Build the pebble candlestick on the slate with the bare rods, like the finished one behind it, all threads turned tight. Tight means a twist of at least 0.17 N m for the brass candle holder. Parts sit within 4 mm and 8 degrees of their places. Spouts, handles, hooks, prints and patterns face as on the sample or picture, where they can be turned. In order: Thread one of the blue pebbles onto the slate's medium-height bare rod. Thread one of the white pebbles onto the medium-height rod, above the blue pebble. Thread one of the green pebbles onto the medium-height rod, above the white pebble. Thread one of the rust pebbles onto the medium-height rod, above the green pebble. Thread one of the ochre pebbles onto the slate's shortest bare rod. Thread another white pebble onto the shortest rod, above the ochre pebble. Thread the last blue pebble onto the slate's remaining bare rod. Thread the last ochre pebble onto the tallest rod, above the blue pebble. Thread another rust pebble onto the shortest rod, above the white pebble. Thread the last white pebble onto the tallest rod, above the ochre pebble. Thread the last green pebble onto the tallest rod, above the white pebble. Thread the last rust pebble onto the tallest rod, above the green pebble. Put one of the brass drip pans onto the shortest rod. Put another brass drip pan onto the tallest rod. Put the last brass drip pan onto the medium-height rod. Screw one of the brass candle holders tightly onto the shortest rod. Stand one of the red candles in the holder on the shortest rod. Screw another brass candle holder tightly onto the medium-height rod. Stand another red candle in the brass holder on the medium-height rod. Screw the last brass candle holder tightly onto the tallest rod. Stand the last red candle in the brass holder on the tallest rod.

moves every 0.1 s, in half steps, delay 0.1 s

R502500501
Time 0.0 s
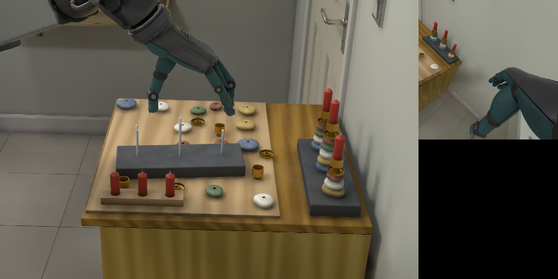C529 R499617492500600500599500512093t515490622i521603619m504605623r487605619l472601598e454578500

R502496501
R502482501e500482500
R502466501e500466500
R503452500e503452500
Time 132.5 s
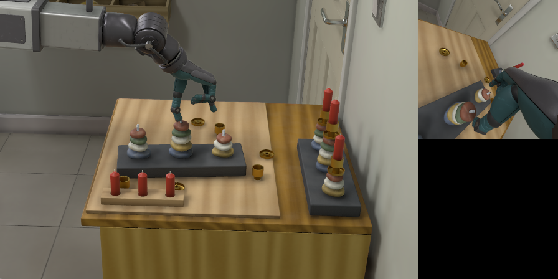C529 R502680611506599486585502553048t515502622i515593621m506536587r491531578l482532571e452628600

R598526525509500502500t500509487i501490485
R599526523509500502500i500496493
R599530523509500502500t501505496i501496494
R594536524509500502500t500504499i500497500m500500499r500500499l501500499
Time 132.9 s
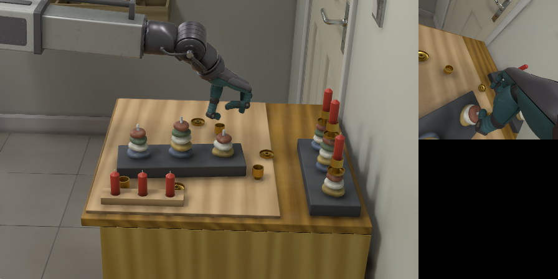C529 R519685616504599490585502553030t516513609i515581609m506536587r491531578l482532571e474633603

R587548523509502502500t500502499i500499498m499500500l500501500
R576560519509502502500t500502500i500499500m500500499
R553570512507500501500t501505499i501495498m500499497r500499497l501500498
R529574507504500501500t500501500i500499500m501500500r499500500l501500501
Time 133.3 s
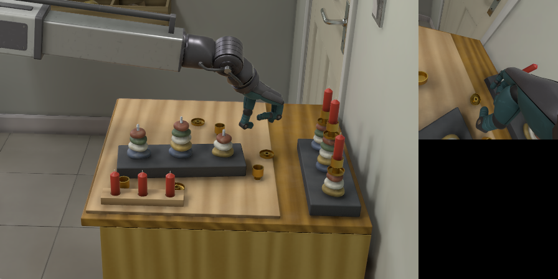C529 R540695622501600497585501553025t516518607i516579606m506536586r491531578l482532570e493642605

R511560502504500501500t500498500i500502499m500500501r500500501
R503544500t500497500
R498522499
R498508499
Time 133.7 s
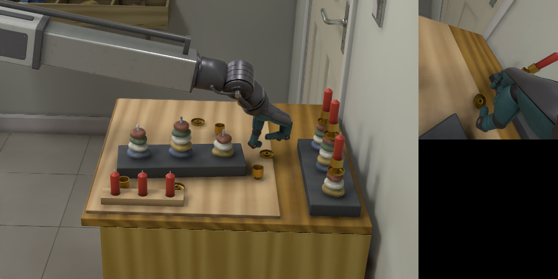C529 R544708623499600500585501553024t516518607i516579605m506536586r491531579l482532570e498653604

hold
hold
hold
R500514500
R500528500
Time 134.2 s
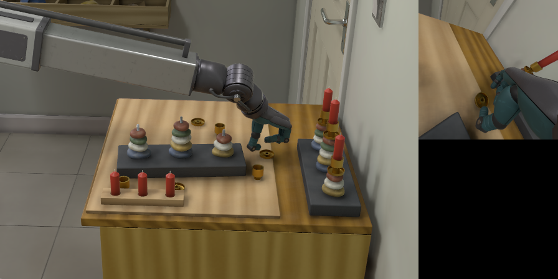C529 R544709623500600500585500553025t516517606i516579605m506536586r492531579l482532571e498654604

R501532498
R501526498
R498520499
R500516500
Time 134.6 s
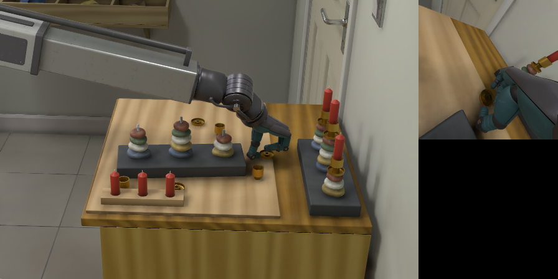C529 R544715623500600500585500553025t516517606i516579605m506536586r492531579l482532571e498659604

hold
hold
R501508498t501503499i501497500
Rt501504498i501495500
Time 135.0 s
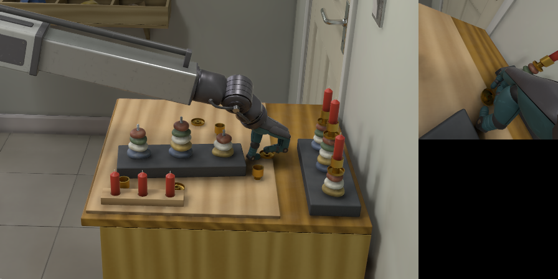C529 R544716623500600500585501553025t516518606i516579605m506536586r492531579l482532571e498661604

Rt501504498i500495500
Rt501504499i500495500
Rt501505499i500495500
Ri501495500
Rt500501500i500499500r500500499
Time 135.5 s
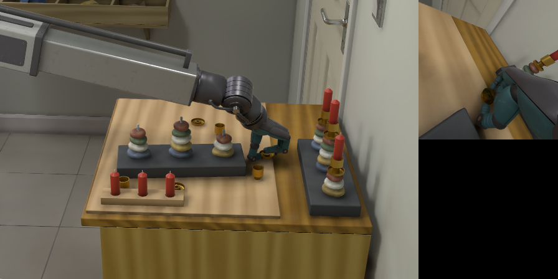C529 R544716623499600499585501553016t517523604i517572606m506536586r492531579l482532571e498661604

Rt500503499i500497498m500499498r500499497l501500498
Rt500504499i500496498m500498496r500499496l501499496
Rt501505499i501495498m500498496r500499496l502499496
Rm500498496r500499496l502499496
Rm500498496r500499496l501499496
Rm500499496r500499496l501499496
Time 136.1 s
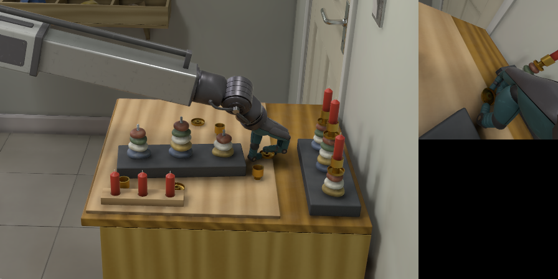C529 R544716623500600500585501553014t517523604i517572605m506534582r492530575l483531566e498661604

R502496501m501499496r500499496l501500497
R502482501m501499496r500499496l501500498
R502458501t500504499m500500497r500499496l500501498
R500432500
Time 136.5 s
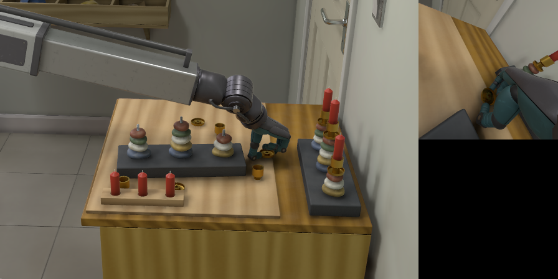C529 R544715623500600500585501553013t517524604i517572605m507532577r492529570l484530561e498660604

R485416492m500501498r500500497l500501499
R466410481
R441422470
R421440460m500500499r500501498
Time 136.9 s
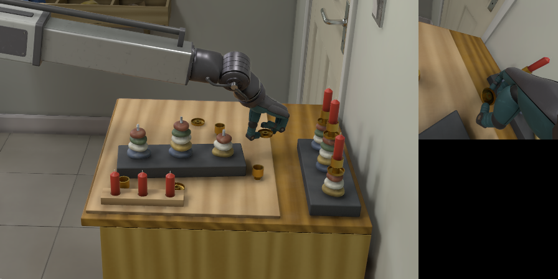C529 R541699622500600500585500553014t517524604i517572605m507533574r492528567l483531559e494646603

R411456456
R411472456500500503500
R428488464
R452506476
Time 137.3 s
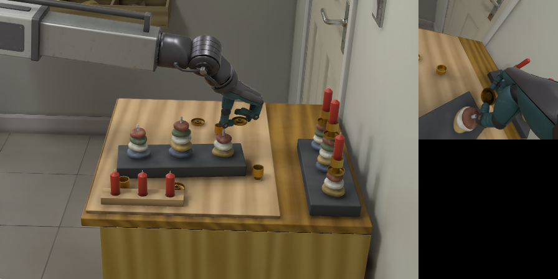C529 R523689613500600500585500553014t517524604i517572605m507533573r492529567l483531559e477637596

R475514489
R492510493
hold
hold
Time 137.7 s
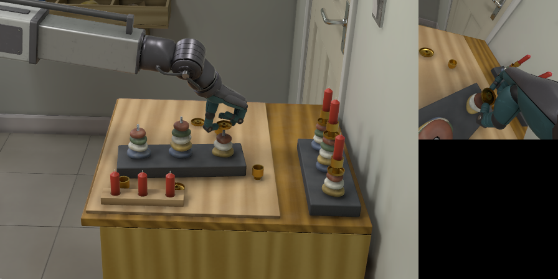C529 R516690610499600500585501553014t517524604i517572605m507533573r492529567l483531559e470638593

R500500500
R500502500499500502500
R500504500
R501506498
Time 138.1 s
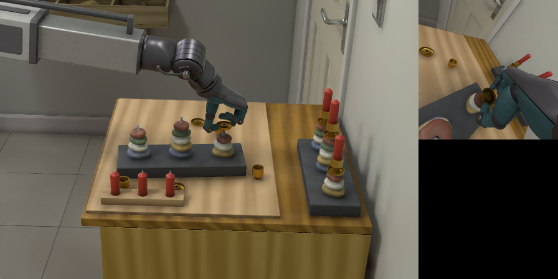C529 R516691610499600499585502553014t517524604i517572605m507533573r492529567l483531559e470638593

R501508498
R501508498
R500506500
R500504500
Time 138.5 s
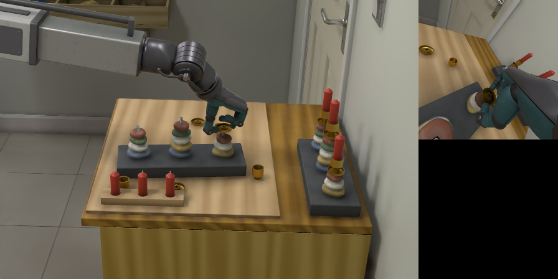C529 R516692610498600499585502553014t517524604i517572605m507533573r492529567l483531559e470639593

R501506498
hold
R501502498
hold
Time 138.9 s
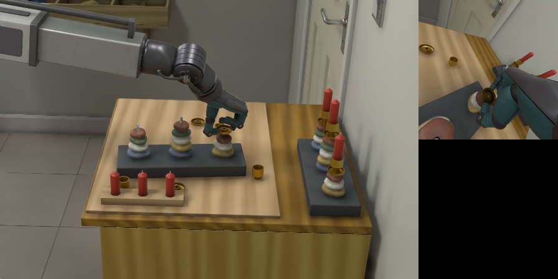C529 R516693610498600499585502553014t517524604i517572605m507533573r492529567l483531559e471640593

hold
R500510500
R500518500
hold
R501504498
hold
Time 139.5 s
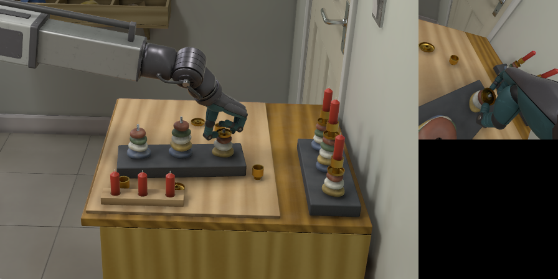C529 R516695610499600499585502553014t517524604i517572605m507533573r492529567l483531559e470642593

hold
Rt499503499i500497499r500500498
R500498500t500501500i500499500r500500499
R500496500t500499500i500501500r500500501
R500494500r500500501
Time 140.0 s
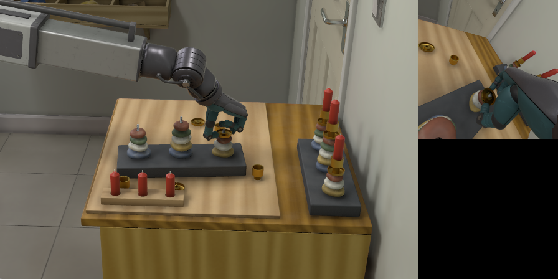C529 R516695610498600499585502553014t517523604i517572605m507533573r492529566l483531559e470642593

R501480498497502500500t500499500i500501500r500500499
R498466496496504499500t500499501r500500499
R480466480493506496500t500497501i500503499
R459482459490508494500t499494503i499506501m500501504r500500503l500500502
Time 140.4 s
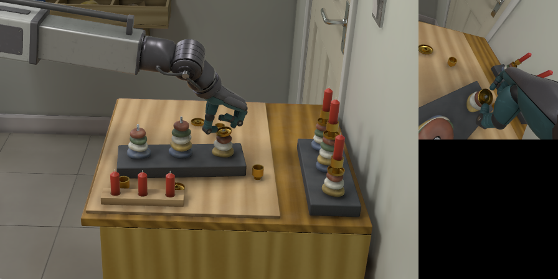C529 R516690609499600497586502551016t517522605i517574605m507533573r492529567l483531559e470638594

R444510440485512492500t499494502i499506502m500502508r499501507
R436538433482514490500t499496501m499503509l500499506
R435554432482514490500t499498500m499502508r499502506l499501507
R435558432482514490500m500501506r500501504l499501507
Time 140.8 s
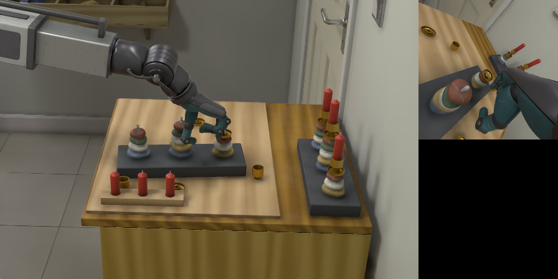C529 R504694596505599486590501544027t516516607i516580607m506535582r492530574l483531563e456639590

R441558437484512491500m500501504r500501503l500501506
R447554445487510494500
R462544461490508496500l500501502
R477534477
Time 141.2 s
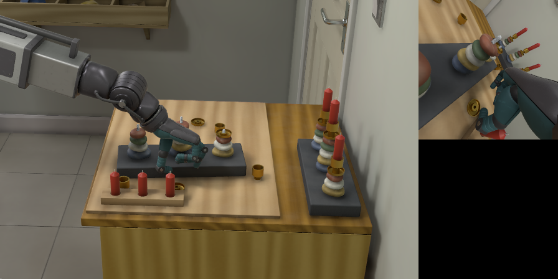C529 R492706584509597476593500536028t516515607i516580607m506536586r492531578l482532570e440649586

R491520489497502500500
hold
hold
hold
hold
